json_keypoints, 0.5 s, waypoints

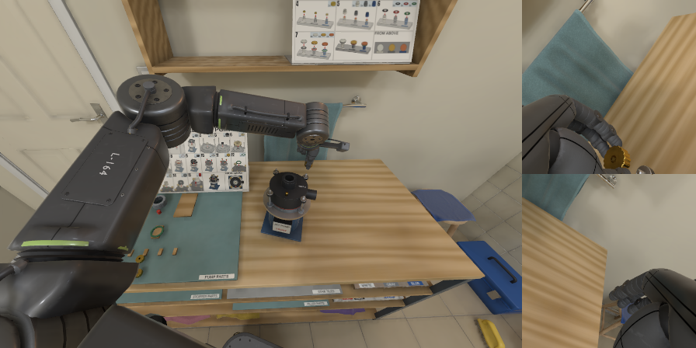R 419 -385 382, 0 0 -100, 100 0 0, 81, tips 13 -10 103, 18 89 104, 3 90 105, -11 90 102, -24 88 86. L 593 13 267, 0 0 -100, -100 1 0, 17, tips 14 -25 105, 20 -55 105, 6 -54 105, -9 -36 47, -18 -35 43. Base. Head 18 42. Camera 133 23 613, 71 23 -67, 31 -95 0
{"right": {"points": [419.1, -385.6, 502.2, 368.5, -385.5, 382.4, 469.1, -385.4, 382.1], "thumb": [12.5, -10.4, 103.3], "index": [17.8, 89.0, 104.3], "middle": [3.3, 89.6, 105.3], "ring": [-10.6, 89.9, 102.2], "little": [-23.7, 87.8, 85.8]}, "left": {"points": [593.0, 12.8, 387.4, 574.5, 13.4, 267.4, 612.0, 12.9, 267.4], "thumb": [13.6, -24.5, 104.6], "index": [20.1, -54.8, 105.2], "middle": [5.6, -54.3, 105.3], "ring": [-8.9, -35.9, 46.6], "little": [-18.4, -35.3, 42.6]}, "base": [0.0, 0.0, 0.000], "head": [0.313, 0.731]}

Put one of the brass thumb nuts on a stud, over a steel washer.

{"right": {"points": [418.9, -385.0, 502.5, 368.5, -385.0, 382.5, 469.1, -384.9, 382.4]}, "left": {"points": [591.8, 11.7, 385.2, 580.4, 12.2, 265.2, 603.4, 12.0, 265.2], "thumb": [14.9, -37.9, 100.7], "index": [19.0, -47.8, 104.0], "middle": [5.4, -48.2, 103.0], "ring": [-8.6, -35.8, 46.6], "little": [-18.0, -34.8, 43.1]}}
